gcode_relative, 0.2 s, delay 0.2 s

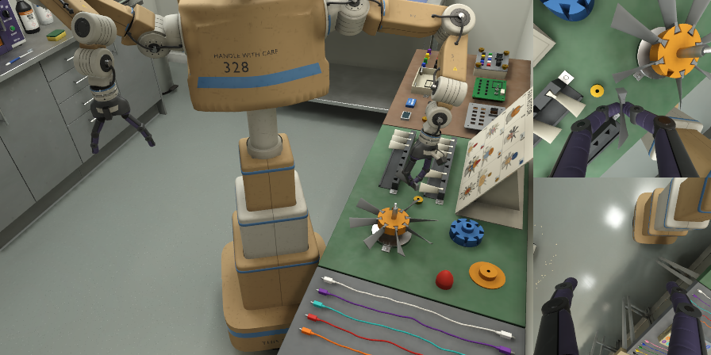R 272 -384 1167, 0 0 -100, 0 100 0, 126, tips 0 -74 146, 0 74 147. L 250 439 887, 6 -21 -98, 30 -93 22, 0, tips 0 7 145, 0 -8 146. Base. Camera 1265 -62 1809, -77 4 -63, 11 99 -8

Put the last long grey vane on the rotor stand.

T1 G91 G1 X0.1 Y-0.5 Z-0.2
T2 G91 G1 X14.5 Y-24.9 Z-4.3 A0.1 B-0.2 C-8.1 S0.0
